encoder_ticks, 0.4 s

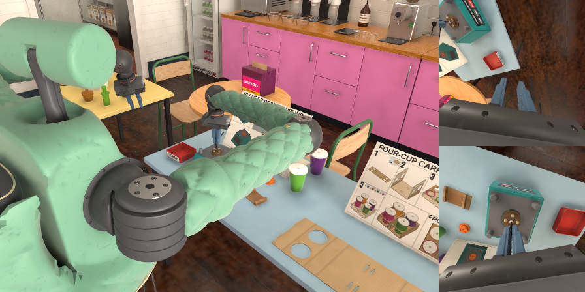R joints 85 6 -94 81 -95 85 -125, 782 213 185, 0 0 -100, -34 94 0, 4. L joints 126 85 -118 135 -100 87 -83, 568 454 361, 28 12 -95, -72 68 -13, 24. Torso joints 712. Base. Camera -211 -656 946, 65 56 -51, 65 -76 -1
3012,2116,980,2966,969,3010,628,4,3481,3012,700,3581,912,3043,1106,24,712,0,0,2048

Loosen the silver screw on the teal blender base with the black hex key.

2993,2122,1006,2972,946,3030,1226,0,3480,3012,699,3581,911,3043,1106,24,712,0,0,2048
